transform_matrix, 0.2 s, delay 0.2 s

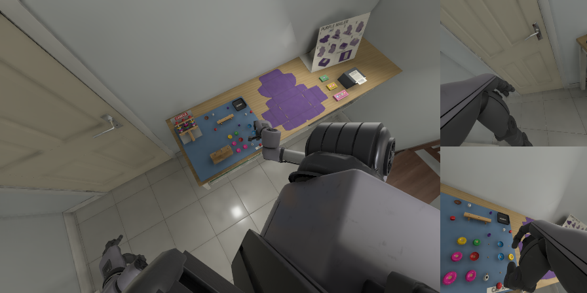R 192 -451 1008, 0 0 -100, 49 -87 0, 15, tips 16 25 108, 23 68 110, 5 44 74, -11 40 66, -27 38 59. L 390 290 1127, 0 0 -100, -100 0 0, 96, tips 15 12 123, 26 -105 124, 5 -106 125, -16 -106 122, -40 -102 103. Base. Camera 187 -45 1822, 16 -27 -95, -86 -51 0
right matrix: 0.869 0.495 -0.002 0.192 0.495 -0.869 -0.003 -0.451 -0.003 0.001 -1.000 1.008; gripper: 0.015; thumb: 0.016 0.025 0.108; index: 0.023 0.068 0.110; middle: 0.005 0.044 0.074; ring: -0.011 0.040 0.066; little: -0.027 0.038 0.059
left matrix: 0.000 -1.000 0.000 0.390 -1.000 0.000 0.000 0.290 0.000 0.000 -1.000 1.127; gripper: 0.096; thumb: 0.015 0.012 0.123; index: 0.026 -0.105 0.124; middle: 0.005 -0.106 0.125; ring: -0.016 -0.106 0.122; little: -0.040 -0.102 0.103
base: 0.000 0.000 0.000

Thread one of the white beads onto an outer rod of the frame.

right matrix: 0.981 0.196 0.005 0.181 0.196 -0.981 0.002 -0.451 0.005 -0.001 -1.000 0.940; index: 0.023 0.067 0.110; middle: 0.005 0.044 0.075; little: -0.027 0.038 0.060
